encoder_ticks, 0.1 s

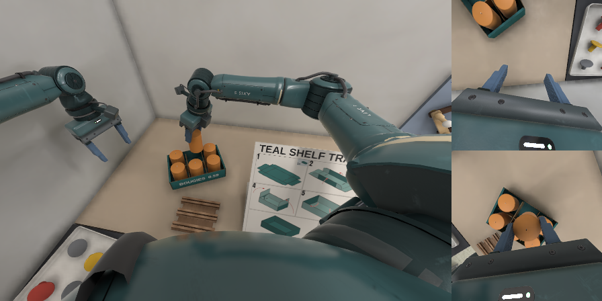R joints 79 37 -83 91 -104 75 19, 553 -142 1021, 24 16 -96, 56 -83 0, 51. L joints 94 16 -101 56 106 -85 74, 576 103 1044, -10 -7 -99, -57 82 0, 76. Torso joints 489. Base. Head -28 47. Camera 100 -37 1416, 61 -32 -73, -46 -89 0
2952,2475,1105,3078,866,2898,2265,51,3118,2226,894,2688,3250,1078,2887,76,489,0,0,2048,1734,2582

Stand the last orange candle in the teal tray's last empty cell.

2935,2442,1096,3041,848,2876,2263,43,3118,2226,894,2690,3250,1078,2888,76,489,0,0,2048,1735,2582
